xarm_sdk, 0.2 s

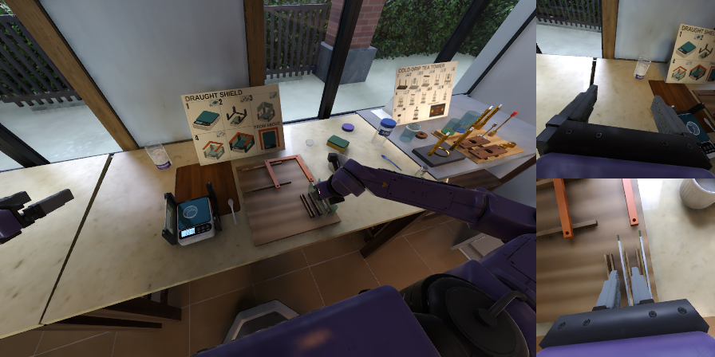R 432 -300 78, 42 0 -91, 1 -100 0, 23. L 524 441 230, 88 -19 -42, -21 -98 0, 94. Base. Head -16 49. Camera 126 -22 594, 63 -18 -75, -28 -96 0
right.set_servo_cartesian([431.6, -299.8, 78.0, -179.9, -24.9, 0.3])
right.set_gripper_position(208)
left.set_servo_cartesian([523.6, 441.3, 230.2, 179.3, -64.9, -11.6])
left.set_gripper_position(850)
base.move(0.0, 0.0, 0.0)
head.move(-16.0, 49.0)

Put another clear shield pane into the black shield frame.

right.set_servo_cartesian([437.9, -299.5, 63.9, -180.0, -25.3, 0.3])
left.set_servo_cartesian([523.3, 441.4, 230.3, 179.3, -64.9, -11.6])
head.move(-15.8, 48.9)
